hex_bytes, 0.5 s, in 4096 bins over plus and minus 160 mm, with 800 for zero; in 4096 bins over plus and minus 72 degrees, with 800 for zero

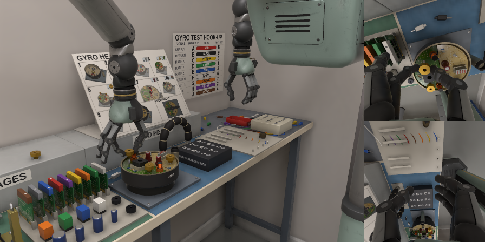R 212 224 1078, 1 100 0, 75 0 -66, 44, tips 0 -32 145, 23 30 147, 0 30 147, -23 30 147. L -149 312 784, 1 100 1, 86 -1 51, 19, tips 0 20 144, 23 -78 145, 0 -17 147, -23 -78 145. Base. Camera 427, 0 28 96, 100 0 0

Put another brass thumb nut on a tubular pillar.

800800800800800800A7780080080080080080080080080080080080080A7DF8CD800800800F72800800800800800800800800800800800800800800800
